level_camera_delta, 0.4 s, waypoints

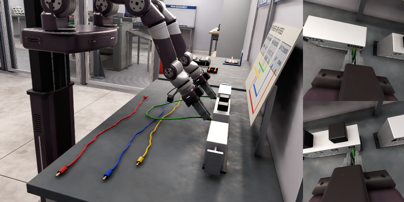R 239 383 940, 64 75 -19, -29 0 -96, 13. L 325 384 1207, 65 73 -21, -30 0 -95, 13. Base. Camera 449, 2 34 94, 100 -6 0

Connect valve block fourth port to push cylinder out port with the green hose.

R516498495499500497487 L516498495499500497487 B500500500
